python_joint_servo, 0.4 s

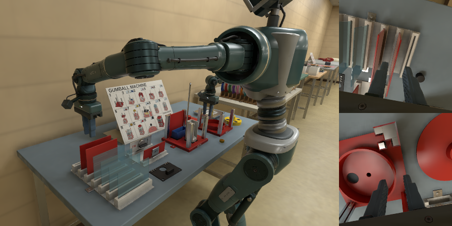R joints 64 59 -94 106 -112 69 -38, 396 -280 806, 1 0 -100, 100 0 1, 28. L joints 86 70 -105 76 94 -72 -85, 460 501 896, 0 -2 -100, 100 -1 0, 26. Torso joints 432. Base. Camera -232 909 1255, 58 -74 -33, -77 -63 6
right.servo_j([1.120, 1.035, -1.646, 1.858, -1.951, 1.198, -0.662])
right.gripper.move(0.028)
left.servo_j([1.509, 1.222, -1.826, 1.332, 1.642, -1.260, -1.480])
left.gripper.move(0.026)
torso.move(0.432)
base.move(0.000, 0.000, 0.000)

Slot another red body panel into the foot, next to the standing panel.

right.servo_j([1.118, 1.034, -1.647, 1.856, -1.952, 1.196, -0.662])
left.servo_j([1.414, 1.167, -1.870, 1.227, 1.675, -1.125, -1.526])
torso.move(0.433)
